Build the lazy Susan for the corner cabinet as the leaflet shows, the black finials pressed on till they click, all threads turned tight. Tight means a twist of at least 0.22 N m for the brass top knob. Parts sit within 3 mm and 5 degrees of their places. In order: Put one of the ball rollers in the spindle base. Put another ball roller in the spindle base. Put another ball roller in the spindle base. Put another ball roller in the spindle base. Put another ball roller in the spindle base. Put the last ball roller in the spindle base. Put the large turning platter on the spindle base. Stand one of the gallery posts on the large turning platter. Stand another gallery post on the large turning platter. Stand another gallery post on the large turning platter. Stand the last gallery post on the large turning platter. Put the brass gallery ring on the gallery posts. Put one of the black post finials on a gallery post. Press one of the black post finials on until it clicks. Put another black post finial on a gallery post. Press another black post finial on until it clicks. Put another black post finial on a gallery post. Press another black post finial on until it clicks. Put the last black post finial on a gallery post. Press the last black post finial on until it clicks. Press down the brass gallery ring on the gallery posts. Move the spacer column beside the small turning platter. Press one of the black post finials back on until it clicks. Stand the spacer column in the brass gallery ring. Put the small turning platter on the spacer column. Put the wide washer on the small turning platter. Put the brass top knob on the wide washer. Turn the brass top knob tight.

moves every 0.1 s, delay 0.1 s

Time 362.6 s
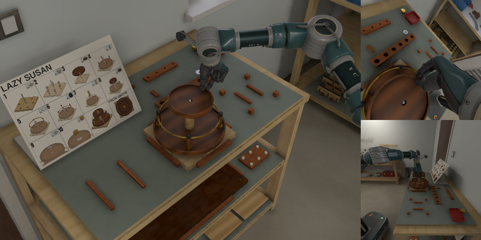C545 R517724510479596482552526581001t515536625i524553625m505551625r490543556l478541551e598666496

R502501499
R502501500
R501501500t499522491
R501501499
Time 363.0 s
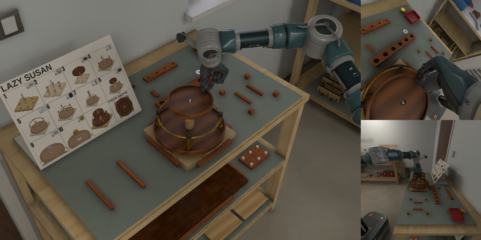C545 R518725510479596482553526581001t515536625i524554625m505551625r490543556l478541551e598666496

R501503499
R502504499
hold
hold
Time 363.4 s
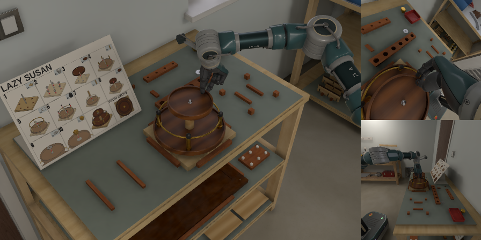C545 R518726510479596482553526581001t515536625i524554625m505551625r490543556l478541551e598666496

hold
hold
hold
R501499499t499511496i499495498m500495497
Rt500501500i500499500m500499500
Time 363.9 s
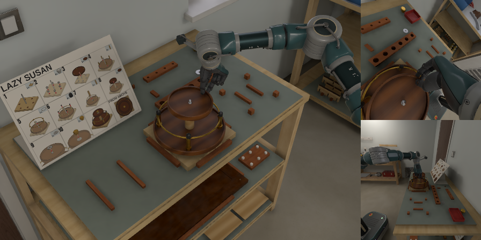C545 R518726510479596482553526581001t515536625i524554625m505551625r490543556l478541551e598666496

Rt500499500i500501500m500501500
Rt500499500i500502500m500502500
Rt500499500i500503500m500503500
R501500500t500498500i500503500m500503500
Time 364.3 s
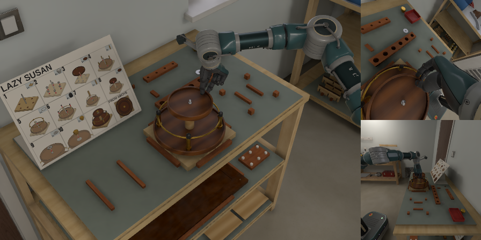C545 R518726510479596482552526581005t515534625i524556625m505552625r490543556l478541551e598666496

Rt500493499i500508500m500511500r500499504l500499502
Rt500492499i500509500m501512500l501498505
Rt500495499m501510500r500498507l500499504
hold
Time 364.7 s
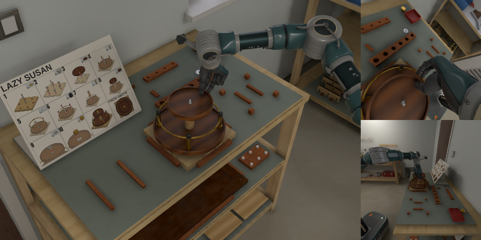C545 R518727510479596482552527581018t515529624i524562625m505561625r490542559l478540553e598666496

Rr500501503l500500502
Rr500500502
R501493499r500500502
R501481499l501500502
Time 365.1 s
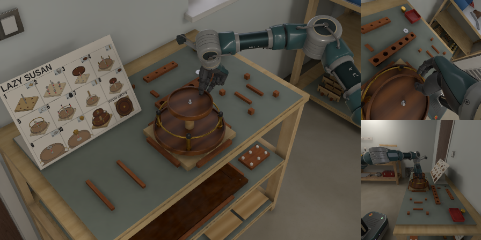C545 R518726510479596482552527581024t515527624i524566625m506566625r490541564l478540557e598666496

R502473499r500500502
R502473499r500499501
R501480499l500500501
Rl500499501
